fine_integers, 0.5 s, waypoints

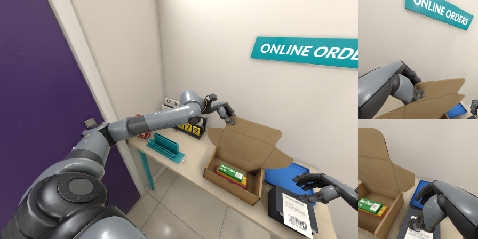R 511 -241 151, -4 54 -84, 99 -8 -10, 48, tips 17 14 124, 26 79 125, 6 79 125, -15 79 121. L 607 49 286, 1 -77 -64, -99 6 -9, 1, tips 17 -37 124, 24 -54 125, 6 -54 124, -13 -52 121. Base. Camera 125 43 612, 69 40 -60, 50 -87 0
51089,-24120,15084,-19673,-17706,-4747,4848,1695,1382,12373,2643,7867,12496,560,7892,12521,-1544,7890,12117,60671,4873,28569,16273,-17961,8571,51,1668,-3714,12380,2415,-5448,12467,560,-5383,12445,-1301,-5209,12128,0,0,0

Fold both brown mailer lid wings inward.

51513,-24129,15323,-19589,-17469,-5168,4860,1698,1393,12374,2697,7878,12498,560,7877,12521,-1573,7901,12118,60151,4920,28444,16069,-18491,9455,0,1870,-5235,11776,2317,-4649,12117,560,-4991,12217,-1301,-4906,12025,1,0,-1
